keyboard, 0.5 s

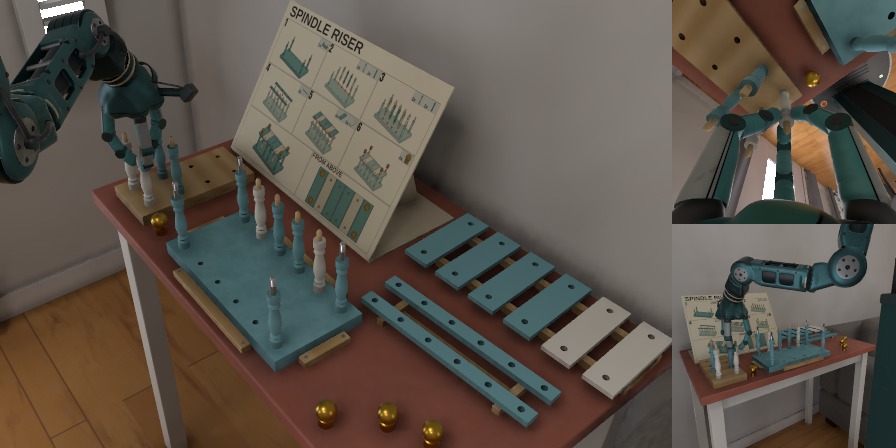R -307 648 991, 0 100 0, -53 0 -85, 14, tips 0 -13 152, 15 9 152, -12 7 153. Base. Camera 763, 1 62 78, 100 -1 0

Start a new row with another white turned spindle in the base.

> d9 r38 s7 e3 x13 thumb 0 2 -1 index -3 -2 -1 middle 3 -1 -1
